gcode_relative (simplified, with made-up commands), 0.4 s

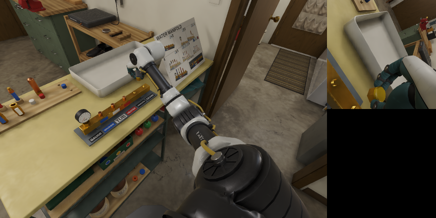R 599 -524 120, 14 -31 -94, 96 28 5, 22, tips 15 26 124, 24 62 125, 6 65 126, -10 43 56, -22 42 51. Base. Head -50 44. Camera 77 -68 605, 41 -55 -73, -76 -64 5

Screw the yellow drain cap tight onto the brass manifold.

G91 G1 X-10.8 Y-4.0 Z-3.6 A0.1 B0.1 C-6.4 S7.4
